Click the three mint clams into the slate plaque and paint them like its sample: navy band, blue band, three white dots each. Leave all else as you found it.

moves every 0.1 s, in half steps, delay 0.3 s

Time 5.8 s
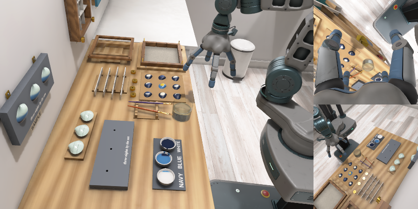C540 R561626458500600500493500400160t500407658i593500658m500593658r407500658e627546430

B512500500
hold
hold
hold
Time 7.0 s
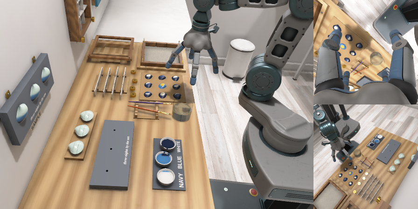C540 R546625459500600500493500400160t500407658i593500658m500593658r407500658e611546431

R500454500e500458500
R500460500e500458500
R500474500e498460501
R500490500e498476501
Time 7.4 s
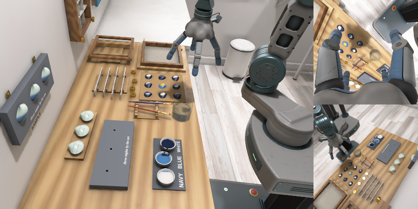C540 R546614459500600500493500400160t500407658i593500658m500593658r407500658e611537431

hold
hold
hold
hold
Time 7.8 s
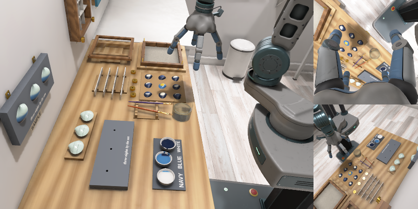C540 R546610459500600500493500400160t500407658i593500658m500593658r407500658e611529431

R477508491500506500500t500508500i492500500m500492500r508500500
R454518481500510500500t500512500i488500500m500488500r512500500
R431526472500514500500t500511500i489500500m500489500r511500500
R422530469500518500500t500511499i490500499m500490499r510500499
R417532466500520500500t500511500i489500500m500489500r511500500
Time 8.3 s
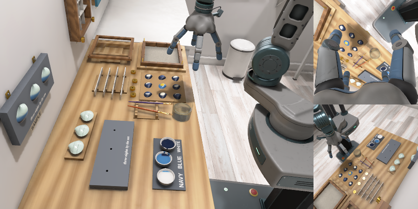C540 R545610459500600500492500400160t500407658i593500658m500593658r407500658e609529431

R414534464501520502500t500511500i489500500m500489500r511500500
R415534466501518502500t500512500i489500500m500489500r511500500
R417534466501518502500t500511500i489500500m500489500r511500500
R415534466501520502500t500511500i489500500m500489500r511500500
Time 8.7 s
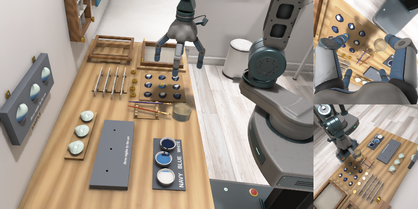C540 R528617452501600500479500402133t500425657i577500658m500577658r423500658e593529432

R415532466501520502500t500512500i489500500m500489500r511500500
R415532466500520500500t500512500i489500500m500489500r511500500
R415532466500518500500t500512500i488500500m500488500r512500500
R415534466501518502500t500512500i488500500m500488500r512500500
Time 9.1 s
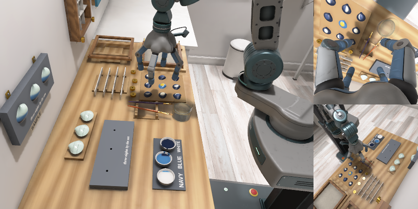C540 R509624444500600500465500407106t500439658i564500658m500564658r436500658e575532430

R417534466501520502500t500511500i488500500m500488500r512500500
R417532466501520502500t500506500i488500500m500488500r512500500
R415532466501518502500t500504500i494500500m500494500r506500500
R415534468501518502500i498500499m500498499r502500499
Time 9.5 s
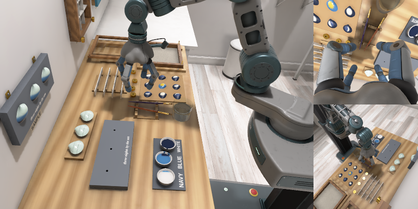C540 R493630438501600500453500412081t500452658i552500658m500552658r448500658e556538427

R415534468501520502500t500507498i492500497m500492497r508500497
R415532466501520502500t500500499i498500500m500498500r502500500
R419532467501518502500t500499500
R433526472501514502500t500497501
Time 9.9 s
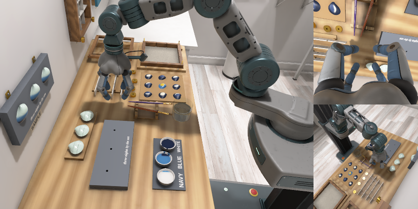C540 R473639430501600500439500421060t500461658i541500658m500541658r459500658e539549422

R449520480501512502500
R473510491
hold
hold
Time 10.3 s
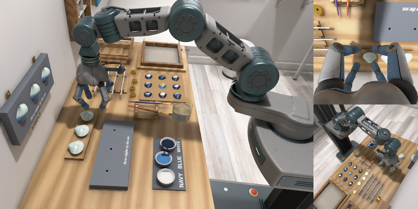C540 R457645424501600500430501429057t500462657i538500657m500538657r462500657e525565416

hold
hold
R492514492500498500500
R484528488
